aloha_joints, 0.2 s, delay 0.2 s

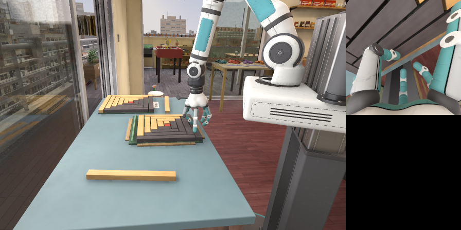R joints 17 29 139 -14 17 153, 351 -104 36, -9 -5 -99, -91 -41 10, 46, tips 0 -25 140, 113 -36 129, 20 28 146, -20 27 146, -113 -36 129. Torso joints 735. Base. Camera 193 819 424, 27 -89 -36, -95 -30 3
[0.291, 0.499, 2.429, -0.248, 0.295, 2.665, 0.29, 0.000, -0.025, 0.140, 0.113, -0.036, 0.129, 0.020, 0.028, 0.146, -0.020, 0.027, 0.146, -0.113, -0.036, 0.129, 0.735, 0.000, 0.000, 0.000]

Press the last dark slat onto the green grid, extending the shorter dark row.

[0.291, 0.553, 2.412, -0.311, 0.299, 2.733, 0.36, 0.000, -0.041, 0.150, 0.113, -0.036, 0.129, 0.021, 0.028, 0.147, -0.020, 0.028, 0.147, -0.113, -0.036, 0.129, 0.732, 0.000, 0.000, 0.000]
